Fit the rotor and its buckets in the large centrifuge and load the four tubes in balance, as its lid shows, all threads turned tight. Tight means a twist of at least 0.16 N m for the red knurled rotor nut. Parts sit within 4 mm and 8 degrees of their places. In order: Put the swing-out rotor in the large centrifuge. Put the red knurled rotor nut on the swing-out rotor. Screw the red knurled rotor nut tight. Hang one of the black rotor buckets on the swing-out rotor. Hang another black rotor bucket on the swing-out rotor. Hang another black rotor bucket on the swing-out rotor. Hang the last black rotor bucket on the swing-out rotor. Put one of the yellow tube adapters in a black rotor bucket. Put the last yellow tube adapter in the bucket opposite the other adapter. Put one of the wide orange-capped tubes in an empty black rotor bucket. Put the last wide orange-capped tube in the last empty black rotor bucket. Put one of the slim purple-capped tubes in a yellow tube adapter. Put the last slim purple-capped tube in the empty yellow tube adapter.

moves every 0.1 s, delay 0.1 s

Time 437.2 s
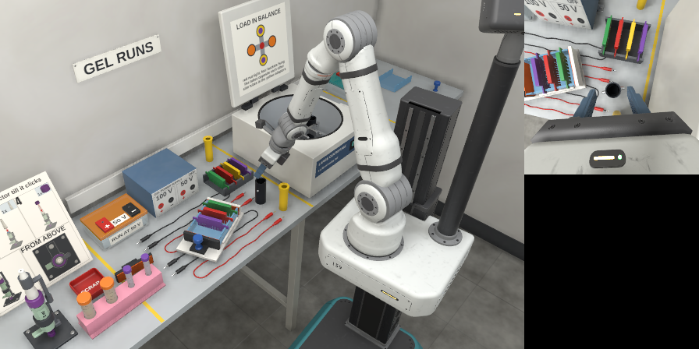C538 R503740558460589522549501587056e554604511

R499511500
hold
hold
hold
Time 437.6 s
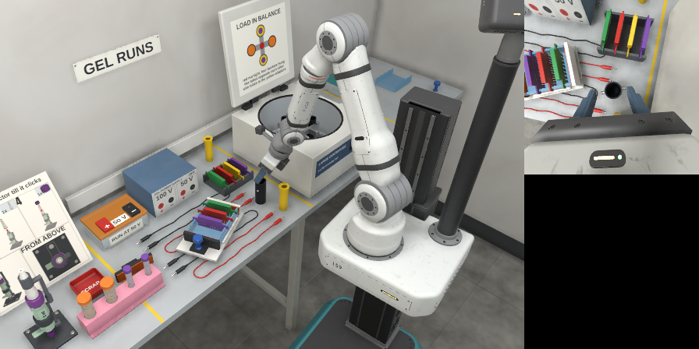C538 R503744558460589522549500587056e550607515

R500503501
R499507502500501500500
R497512503
R496515504
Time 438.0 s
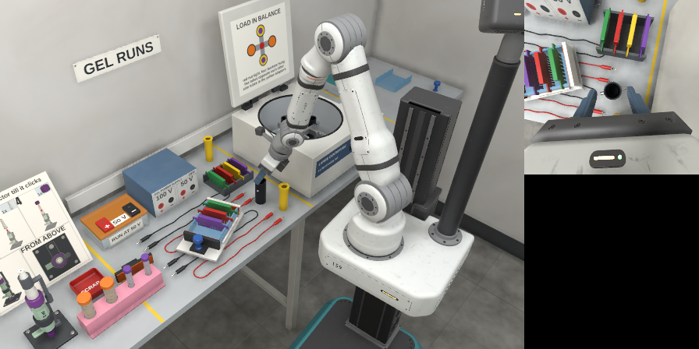C538 R503746558460589522550500587056e549608516

R496513503
R498509502500500499478
R499505501
hold
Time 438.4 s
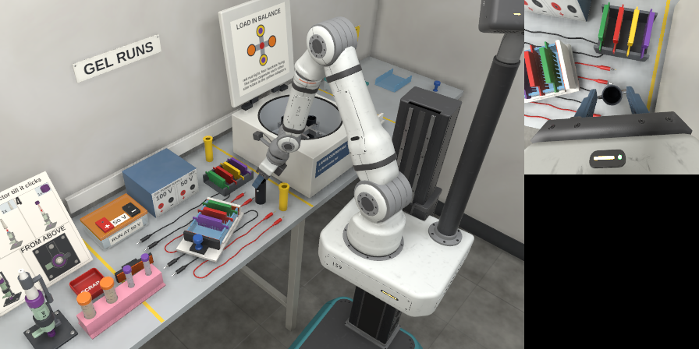C538 R501751560461589522550500587049e545612521

hold
hold
hold
hold
R500494500
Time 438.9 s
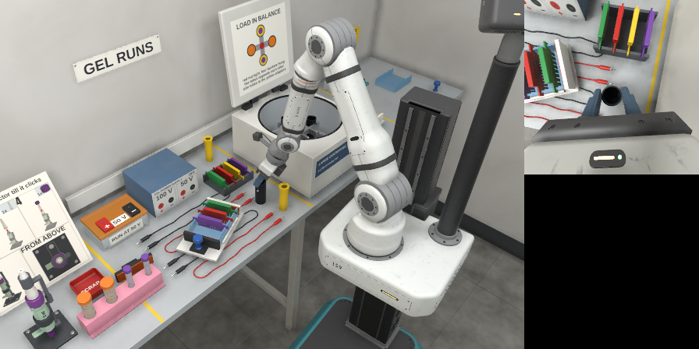C538 R501752560461589522550500587037e545612521

R500486500
R501478501501501500500
R502472502
R502470502500502501500
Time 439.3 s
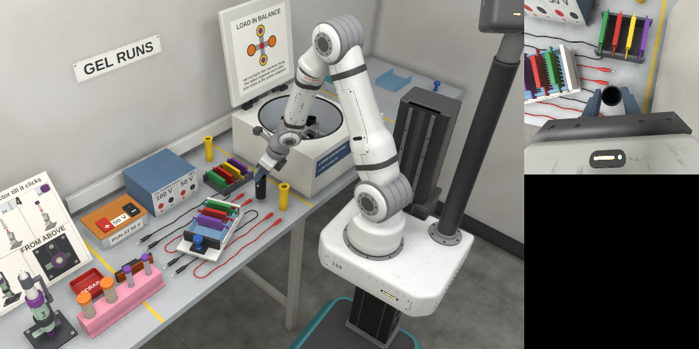C538 R502745560461589523550499586037e548609517

R503470504500503501500
R504471506500503500500
R504472507500503500500
R505471508500504500500
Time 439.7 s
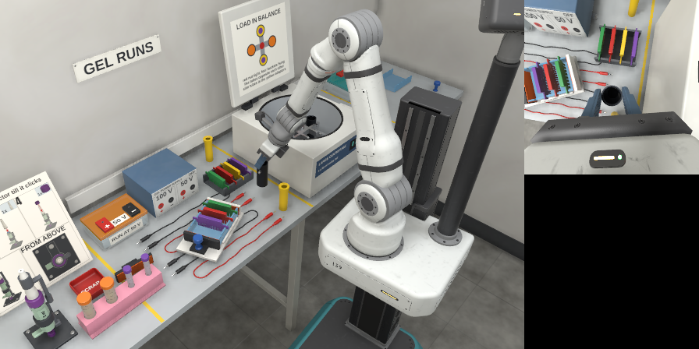C538 R503731562462589525554500584037e558602506

R507467510500505500500
R509464512500505500500
R513461515500506500500
R517458519500507500500
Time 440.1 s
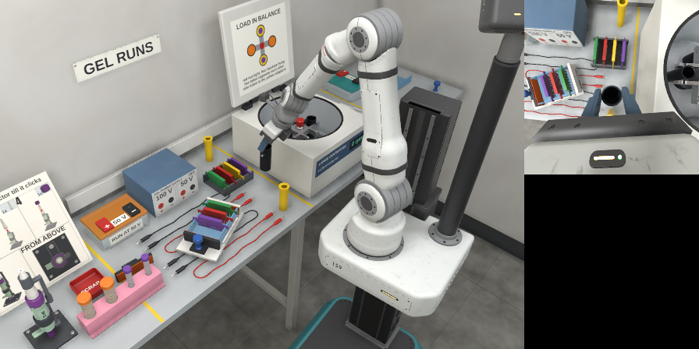C538 R507718566463589527559500581037e564599499

R521459524500507500500
R524462528500507500500
R528470532501507500500
R532479535501508500500
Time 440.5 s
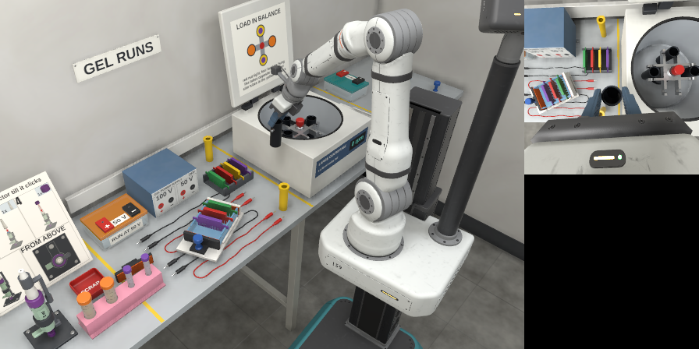C538 R516701577466589530567500574037e572596492

R534491538500508500500
R534502539500507500500
R535512539500507500500
R535517537501507500500
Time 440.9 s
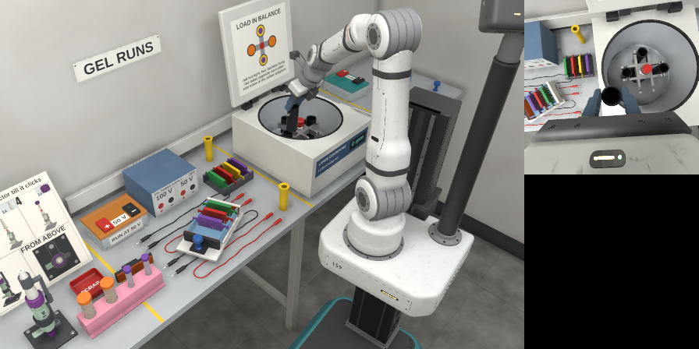C538 R533699595470589534576500565037e573598500

R534521535501507500500
R532524534500507500500
R528526530500506500500
R523525524
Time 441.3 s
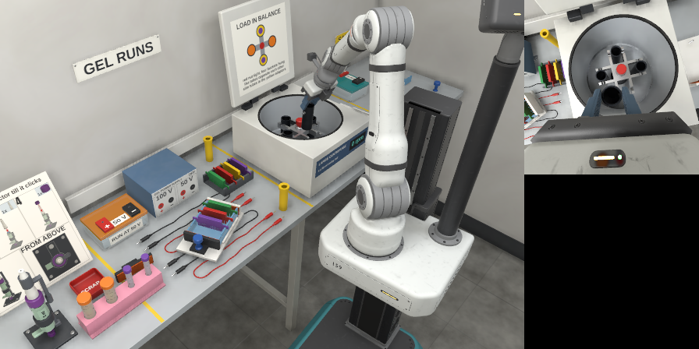C538 R546708608473589537581501558037e574601510

R515521515501502499500
R507517507
R502510502
hold
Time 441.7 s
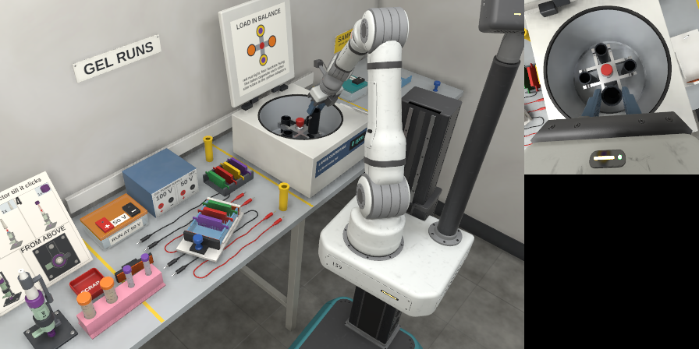C538 R551716614474589538583500556037e575605520

hold
hold
R499502500
R499505500500499500500
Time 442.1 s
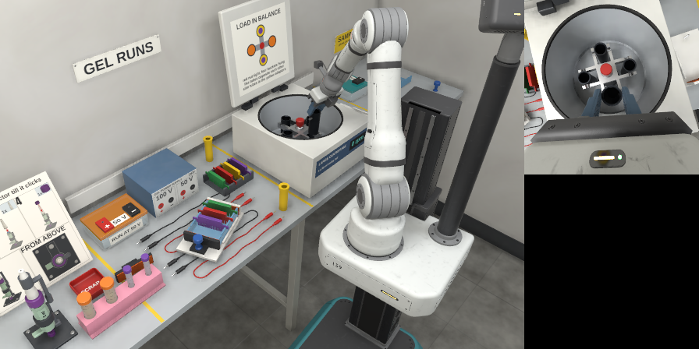C538 R551717614475589538583500556037e575605521

R499509500
R500512500499499500500
R500518499
R500524499
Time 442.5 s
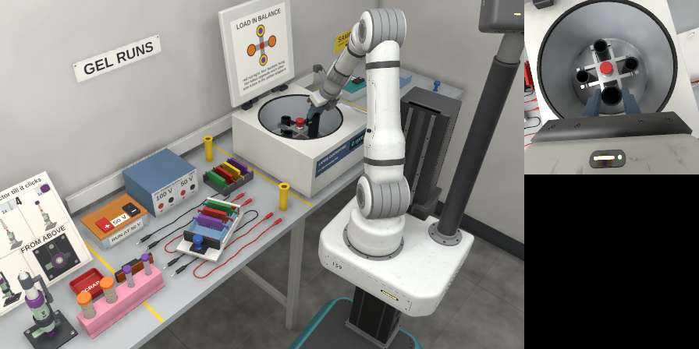C538 R551723614474589537582500558037e575607525

R500529499
R500530499500501500500
R500527499
R500521499500501500500
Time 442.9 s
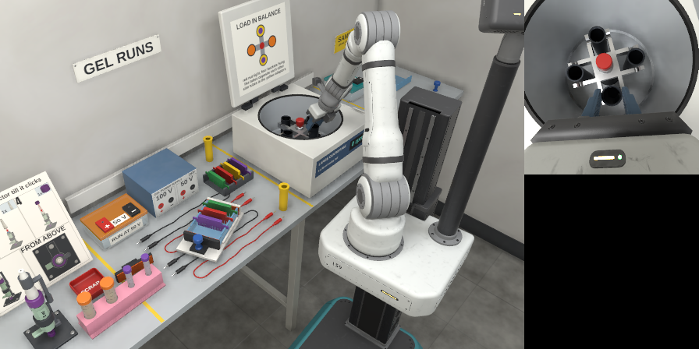C538 R551735614474589537582500557037e573612533

R500514499
R500509499
hold
hold
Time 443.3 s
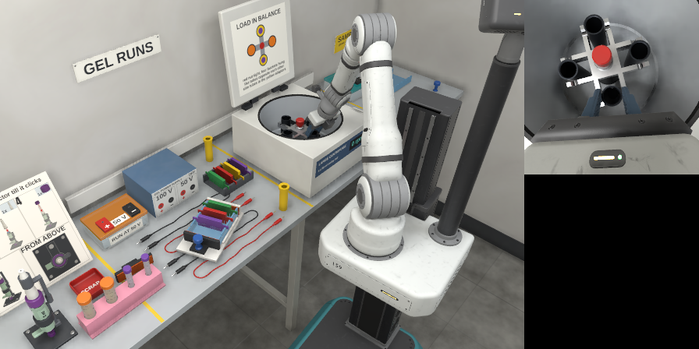C538 R551739614474589537583500556037e573614535

hold
hold
hold
hold
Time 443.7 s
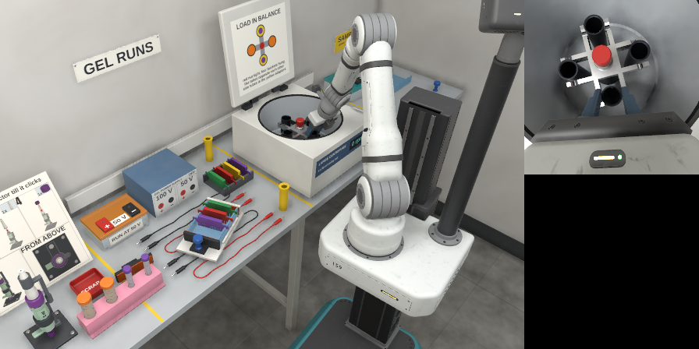C538 R551739614474589538583500556037e573614535

hold
R499501500500500500513
hold
R499500500
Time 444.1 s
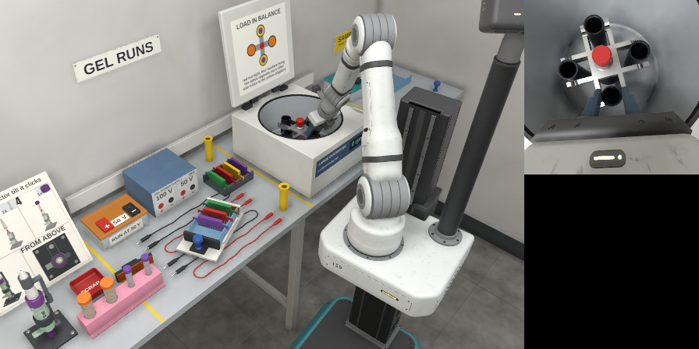C538 R551739614474589538583500556040e573614535

hold
R500497500
R500497500
R500493500
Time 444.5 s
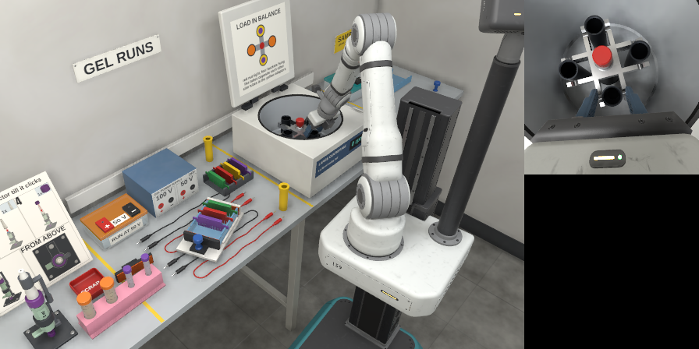C538 R551739614474589538583500556050e573614535

R498486500500500500503
R489476499
R478470499501499500500
R464472498502497501500
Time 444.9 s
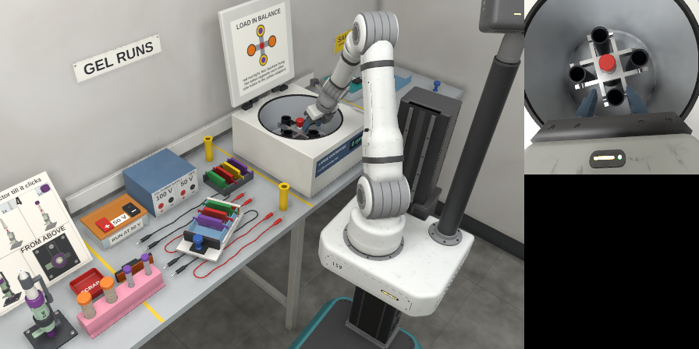C538 R546730614474589538582500557053e572610529

R455476497502495502500
R450481498502494502500
R448484498503494502500
R446488497503493502500
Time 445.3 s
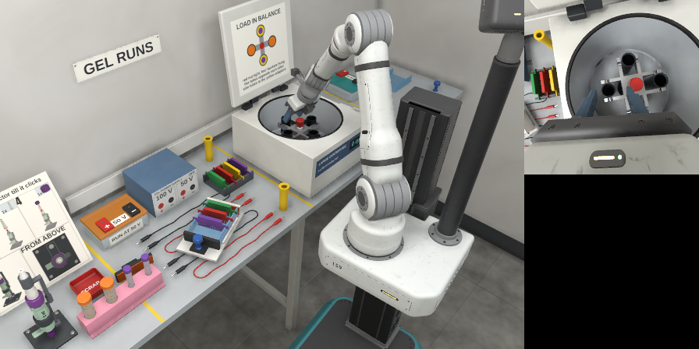C538 R529722613470587538578500562053e567608525

R446490497503493503500
R446494495503493503500
R446497494503494503500
R445500493502494503500
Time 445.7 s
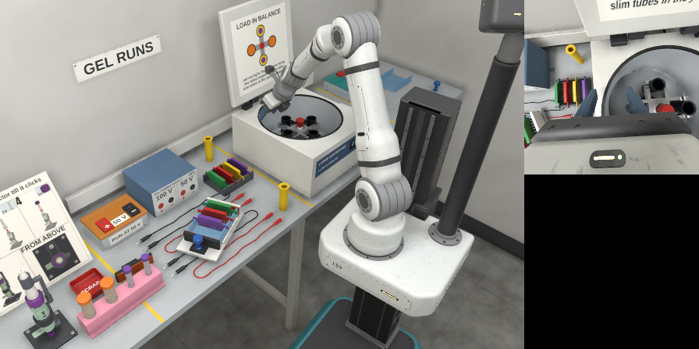C538 R505718611463584539572499570053e559609524

R446502493502493503500
R446505494503493503500
R447509495503493503500
R448514499502493503500
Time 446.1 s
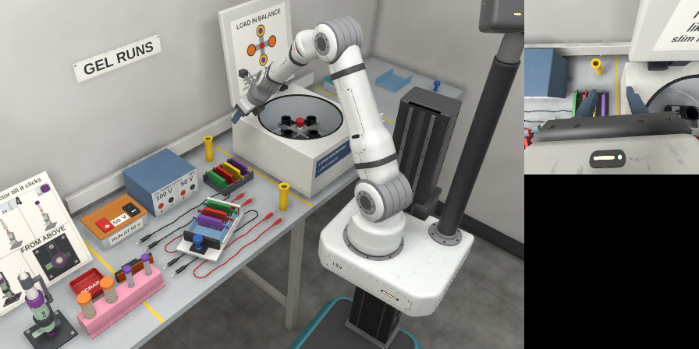C538 R482720608456581538565499576053e549613526

R451519505502494504500
R457525513502494504500
R463530520502494503500
R473531522501495502500
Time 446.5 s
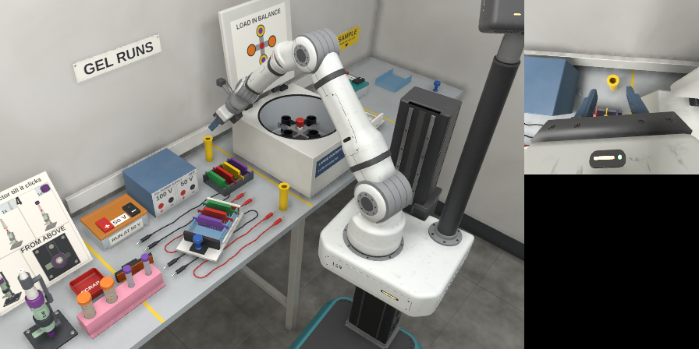C538 R462729612449578536557500582053e538623533

R481528519501497502500
R489521513
R494514507
R497507504
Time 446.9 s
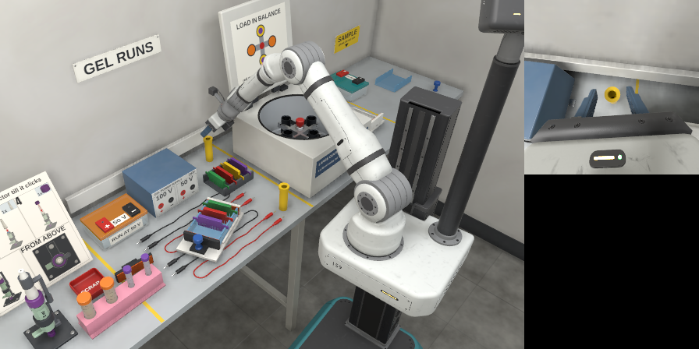C538 R454740618446577535554500584053e531636541

hold
hold
hold
R501503498500498500500
R500507498500496500500
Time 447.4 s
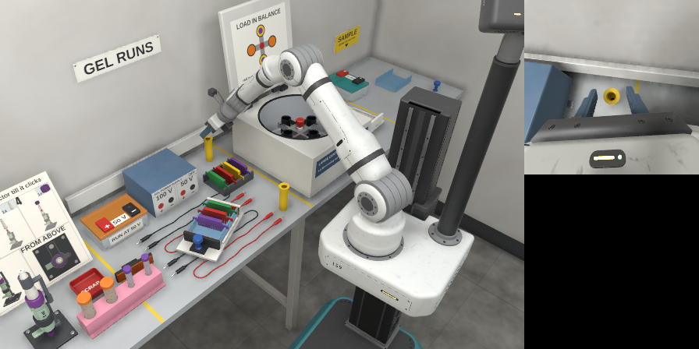C538 R454741619446577535554500584053e530637542

R499512499500496500500
R498514500500497500500
R497513501
R497510501500500500479
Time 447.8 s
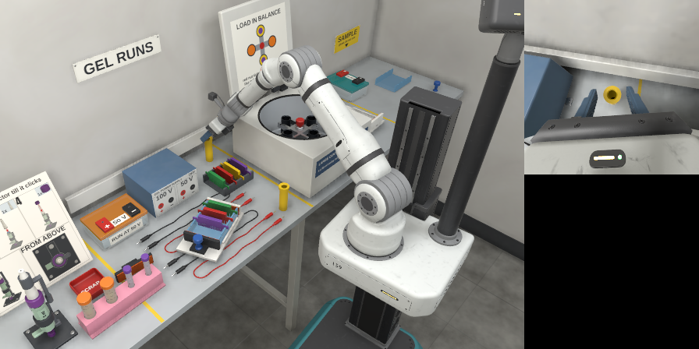C538 R453747619444577532549500587053e529641545

R498505501
R499502500
R500501500
hold
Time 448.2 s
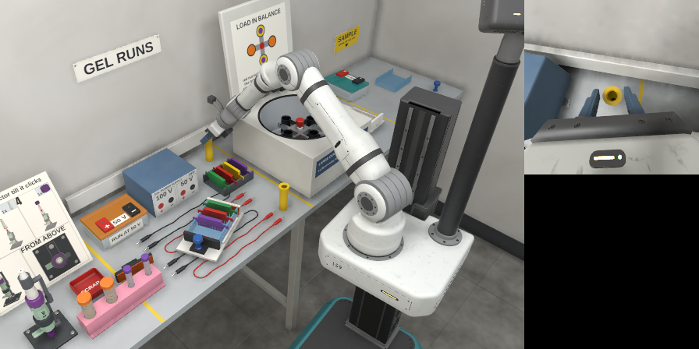C538 R453749619444577532550500587039e528642545

hold
hold
R500500500500500500497
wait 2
R500494500
R500485499
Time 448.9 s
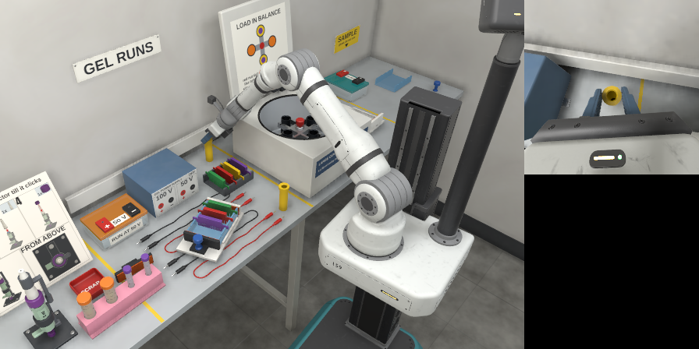C538 R453749619444577532550500587035e528643545

R503471494
R507461488500501500500
R512454484500503500500
R516453482500504500500
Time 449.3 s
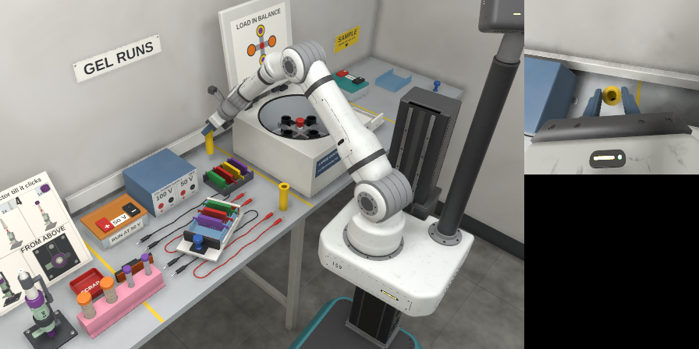C538 R455736616444577533551500586035e531635541

R521453484500504500500
R525453488500505500500
R529454495500505500500
R533457501500505500500
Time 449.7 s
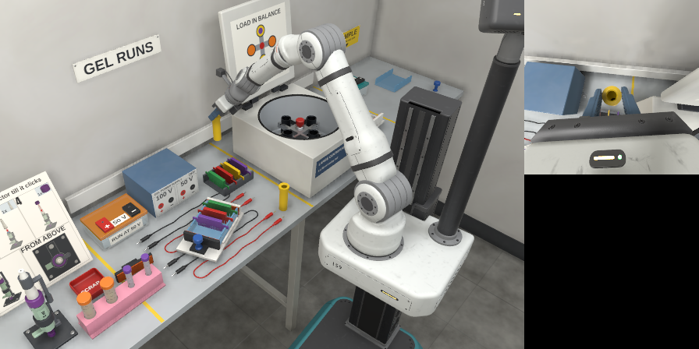C538 R464715610447576537556500583035e540619529

R537461508499505500500
R539464512499505499500
R542470516500505499500
R545478519500505500500
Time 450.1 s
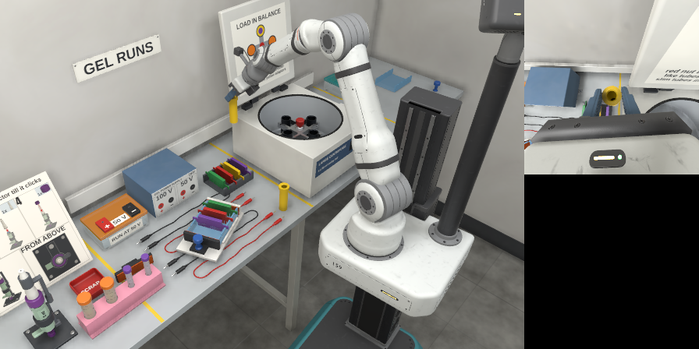C538 R481699613450577540562500578035e552610521

R548489523500505500500
R548498525500505500500
R547507525500505500500
R546514526500505500500
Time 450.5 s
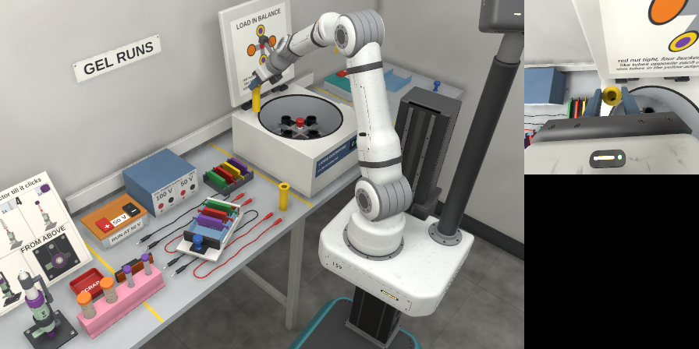C538 R501695623453577543568500573035e560607521

R545519527500505499500
R543521526500505499500
R537522522
R529522517500502500500
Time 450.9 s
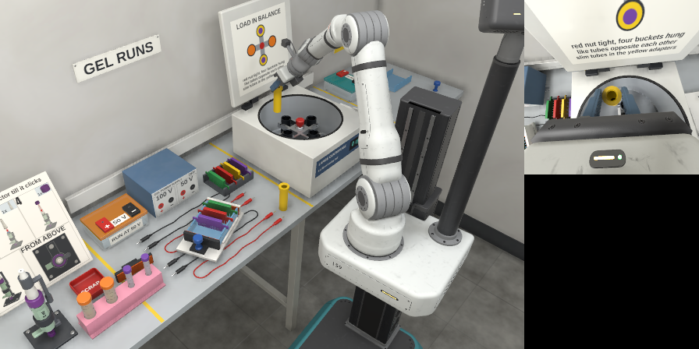C538 R520703634456577546573500569035e566610528

R518519511
R509514505
R503508501
hold
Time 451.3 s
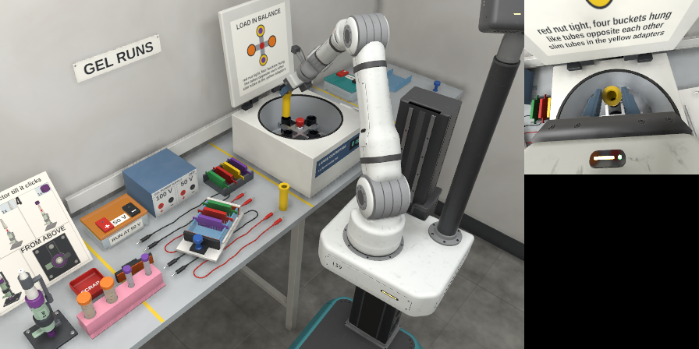C538 R527711638456577547573500568035e568614535

hold
hold
hold
R499502500501501500500
R499506499
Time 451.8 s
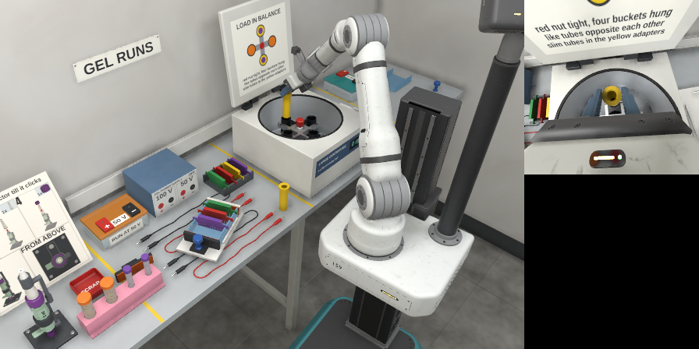C538 R527711638457577547574500568035e568614535

R499510499
R500513500
R500521500
R500528499
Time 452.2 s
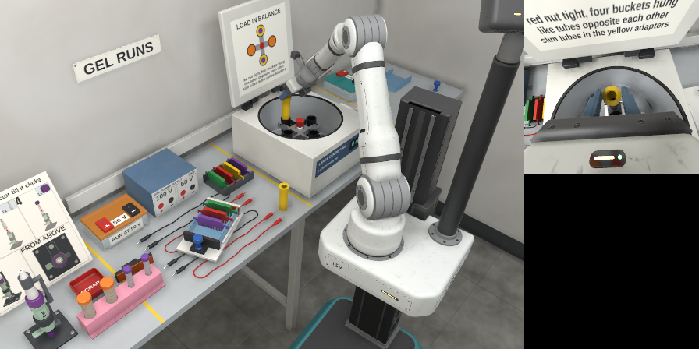C538 R527716638457576548574500567035e568615537

R500532499
R500532500
R500528500
R500522499
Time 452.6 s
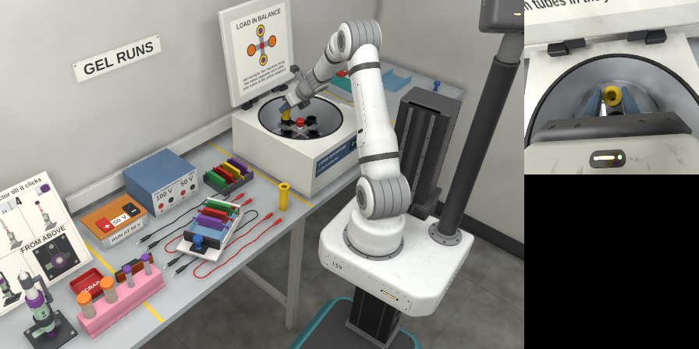C538 R527729638457576548574500567035e566620543

R501515499
R500510500
R500505500
hold
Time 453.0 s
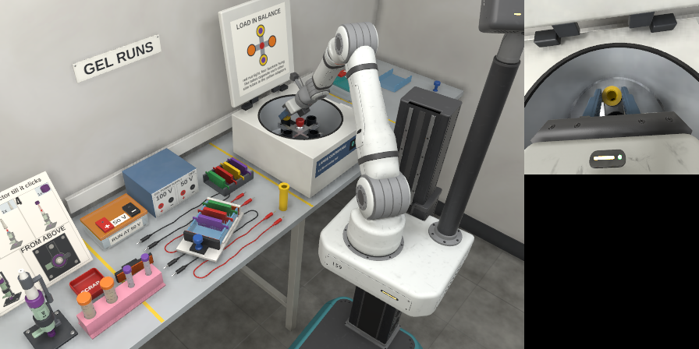C538 R527735638457576548574500567035e566624547

hold
hold
hold
hold
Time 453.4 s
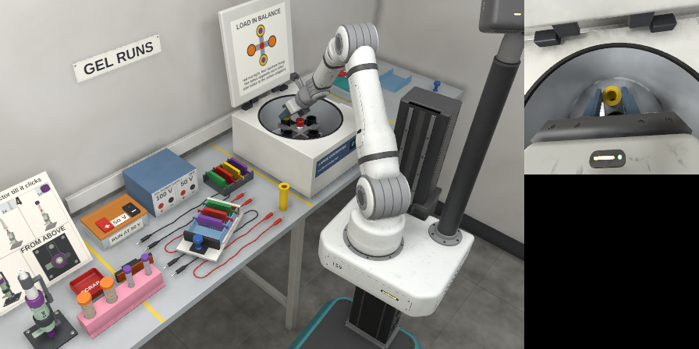C538 R527735638457576548574500567035e566624547

R500501499500500500513
hold
R500500500
R499499500
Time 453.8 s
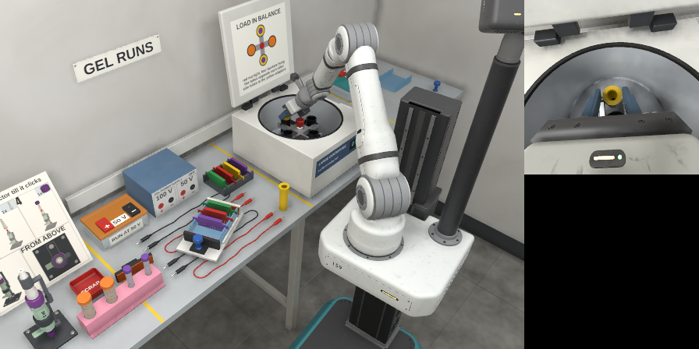C538 R527736638457576548574500567043e566624547

hold
R500497499
R500492500
R500486498500500500506
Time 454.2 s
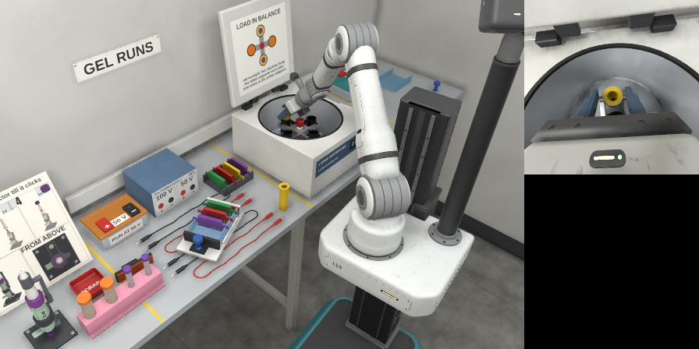C538 R527734638457576548574500567048e566623546

R499480487499498499500
R497477474499496499500
R496478460499492498500
R495482451498488496500
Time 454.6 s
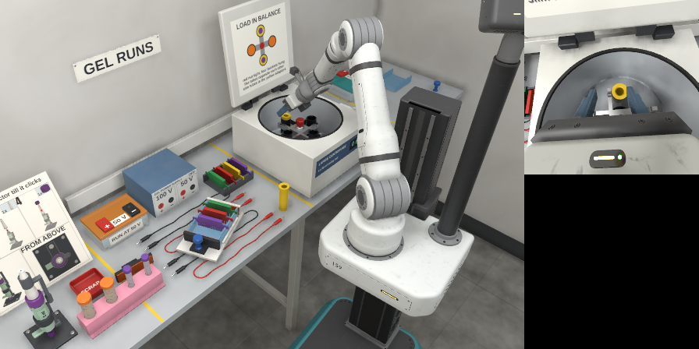C538 R526726630456577546571499570054e566618540

R495485447497485495500
R495488445496484495500
R495491444496484495500
R495493444497484495500
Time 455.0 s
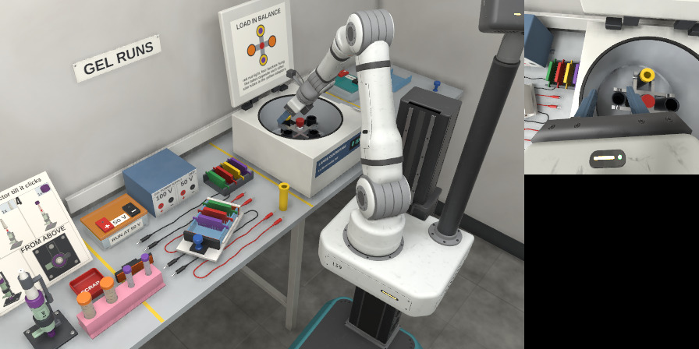C538 R524720608453582533555498584054e568608526

R495495444497483495500
R495497443497483494500
R496500443497483494500
R497504444497483495500
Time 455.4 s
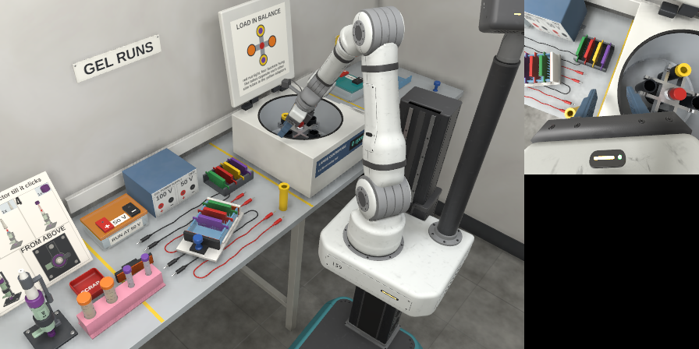C538 R522718584454587519533497594054e569602512

R498511445497484495500
R500518447498484494500
R502527452498484494500
R503533459498485495500
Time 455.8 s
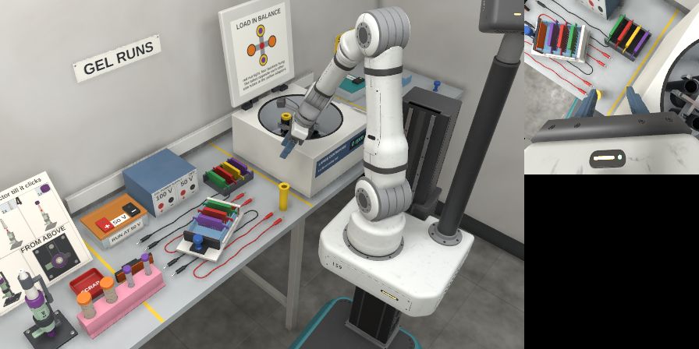C538 R521724560458591506509498600054e569599503

R502536470498489496500
R501533480499493497500
R500526490499496499500
R499517496
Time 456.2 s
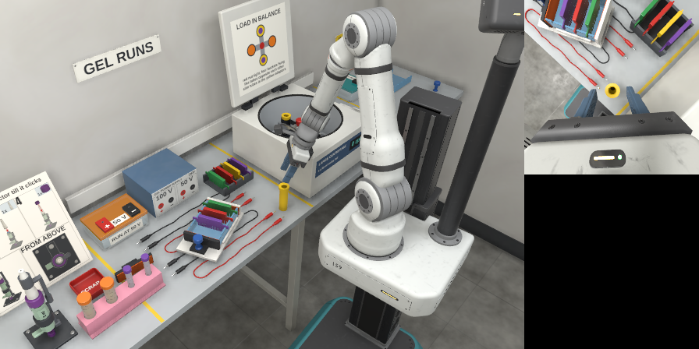C538 R522740549463593498494500600054e563603512

R499508499
hold
hold
R500500500
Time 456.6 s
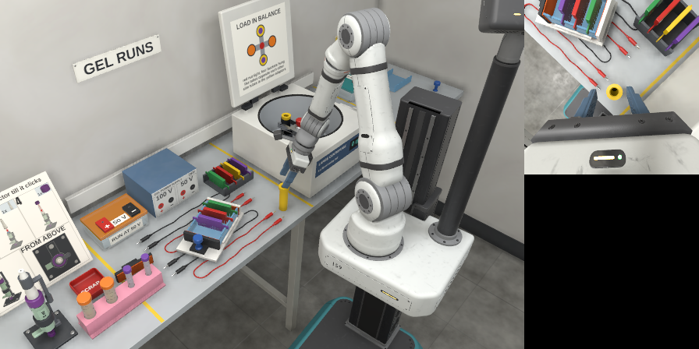C538 R521742548463593497494500600054e562604514

hold
R500501500
R501504502
R501507503
R500512503
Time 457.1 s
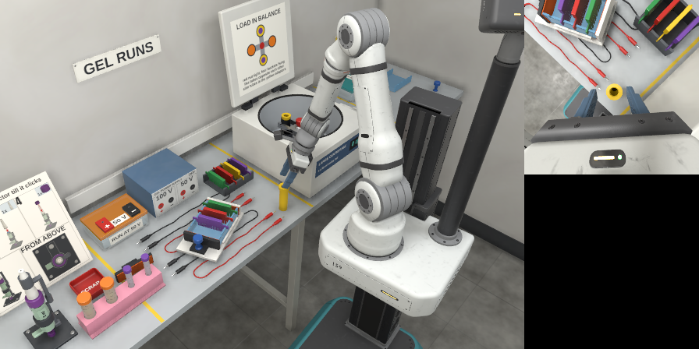C538 R522743549463593498494500600054e561604515

R499515502
R498514501501499499500
R498510500501499499479
R499505500500500500500
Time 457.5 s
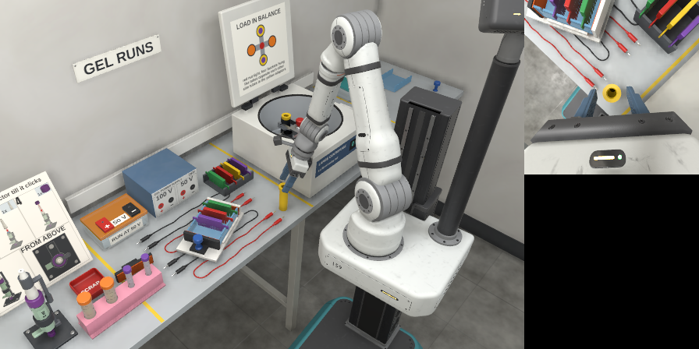C538 R521748550463593498494500600054e558607521

R500502500
R500501500
hold
R500500499500500500496
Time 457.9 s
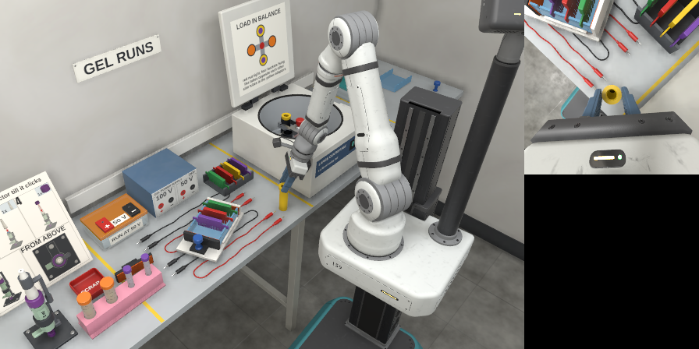C538 R521750550463593498494500600035e557608522

hold
hold
hold
R500493500
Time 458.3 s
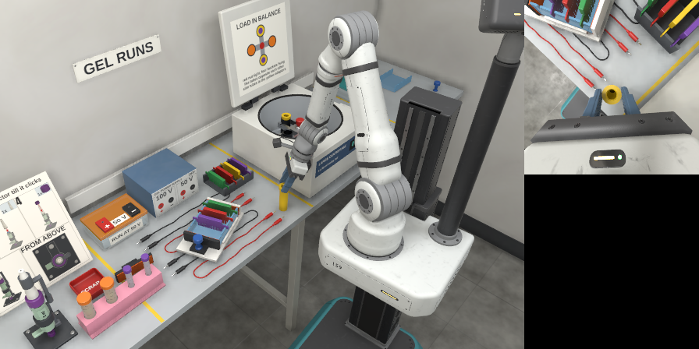C538 R521750550463593498494500600035e557608522

R500484501
R499469502500503500500
R499457504500506500500
R499448507500509500500
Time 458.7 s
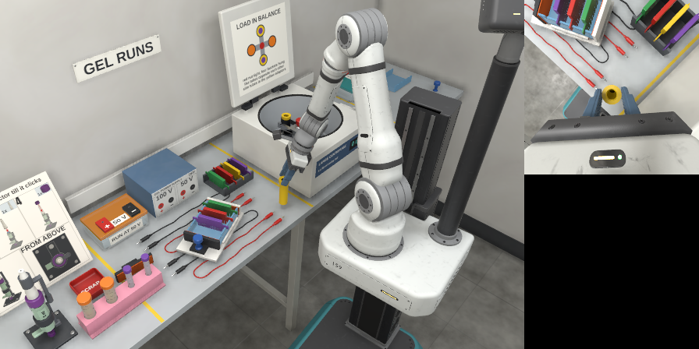C538 R521740550463593499497500600035e561604515

R500445510500513500500
R501445515500516500500
R502447519500517500500
R505450526500517500500
